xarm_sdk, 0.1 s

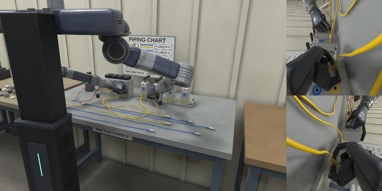R 604 -283 886, 76 -11 -64, 14 99 0, 5, tips 17 32 107, 24 59 108, 7 45 63, -10 43 56, -22 42 51. L 648 -42 886, 73 -28 -63, 19 96 -20, 5, tips 19 -32 106, 18 -60 108, 7 -45 63, -10 -43 56, -22 -41 51. Base. Camera -701 -522 1366, 92 23 -33, 24 -97 0
right.set_servo_cartesian([603.9, -282.9, 886.2, 179.9, 50.0, 171.7])
right.set_gripper_position(44)
right.move_thumb(17.4, 31.8, 106.7)
right.move_index(23.7, 58.9, 108.0)
right.move_middle(6.7, 44.6, 62.8)
right.move_ring(-9.9, 42.7, 56.2)
right.move_little(-22.0, 41.7, 50.8)
left.set_servo_cartesian([647.7, -42.1, 885.6, -161.9, 48.7, -177.6])
left.set_gripper_position(47)
left.move_thumb(19.4, -31.9, 106.0)
left.move_index(18.3, -59.7, 108.0)
left.move_middle(6.7, -44.8, 62.7)
left.move_ring(-10.0, -43.0, 55.9)
left.move_little(-22.2, -41.4, 50.8)
base.move(0.0, 0.0, 0.0)

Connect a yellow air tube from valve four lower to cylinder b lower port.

right.set_servo_cartesian([597.5, -281.5, 886.6, 179.9, 50.3, 171.4])
right.set_gripper_position(60)
right.move_thumb(17.7, 30.4, 106.8)
right.move_index(23.2, 61.7, 107.5)
right.move_middle(6.7, 44.1, 65.8)
right.move_ring(-9.9, 41.7, 58.2)
right.move_little(-22.0, 41.7, 51.8)
left.set_servo_cartesian([640.9, -41.4, 885.7, -161.6, 48.7, -177.1])
left.set_gripper_position(68)
left.move_thumb(19.4, -30.5, 106.4)
left.move_index(17.8, -62.1, 108.1)
left.move_middle(6.7, -44.9, 63.1)
left.move_ring(-10.2, -43.4, 56.3)
left.move_little(-21.4, -41.7, 51.2)
